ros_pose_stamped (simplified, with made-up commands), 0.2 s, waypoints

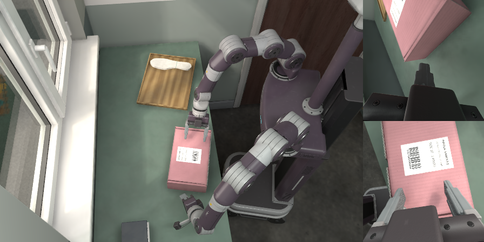R 429 106 112, 5 53 -85, 100 2 7, 80. L 443 402 96, 45 -65 -62, -36 50 -79, 0. Base. Camera 385 894 1541, 7 -52 -85, -99 -15 0
right_pose: {position: {x: 0.4293, y: 0.1061, z: 0.1124}, orientation: {x: -0.664, y: -0.695, z: -0.217, w: 0.171}}
right_gripper: {position: 0.0797}
left_pose: {position: {x: 0.4425, y: 0.4019, z: 0.0959}, orientation: {x: -0.274, y: 0.856, z: -0.420, w: 0.127}}
left_gripper: {position: 0.0000}
base: {forward: 0.0000, left: 0.0000, turn_left: 0.000}

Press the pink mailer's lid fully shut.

right_pose: {position: {x: 0.4299, y: 0.0922, z: 0.1416}, orientation: {x: -0.664, y: -0.695, z: -0.217, w: 0.171}}
left_pose: {position: {x: 0.4417, y: 0.4186, z: 0.1249}, orientation: {x: -0.274, y: 0.856, z: -0.420, w: 0.127}}
left_gripper: {position: 0.0400}
base: {forward: -0.0001, left: -0.0002, turn_left: 0.000}
